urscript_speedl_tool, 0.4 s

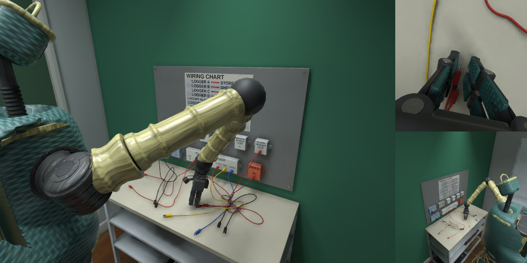R -35 724 965, -23 97 0, -1 0 100, 19. Camera 766, -1 34 94, 100 2 0

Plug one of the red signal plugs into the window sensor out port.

speedl(in_tool([-0.002, 0.001, 0.038, 0.00, 0.01, 0.00]), a=5)
rq_move(212)
